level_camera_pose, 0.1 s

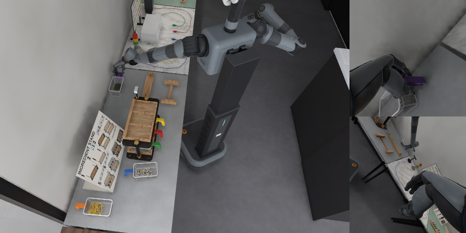R 579 1082 1522, -3 95 31, -99 0 -11, 44, tips 16 16 124, 26 77 125, 6 77 124, -13 41 66. L -385 1401 1316, -3 94 -35, 100 0 -9, 21, tips 17 -26 124, 25 -64 125, 6 -63 125, -14 -63 121. Base. Camera 1462, 4 84 55, 100 -5 0
R645770631497595531401500489044t500500500i500500500m500500500r500500500 L404850579497594465600500491021t500500500i500500500m500500500r500500500 B500500500

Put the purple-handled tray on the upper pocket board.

R645770630497595531401500489044 L404850579497594465600500491004t502476492i499512496m500506497r500503499
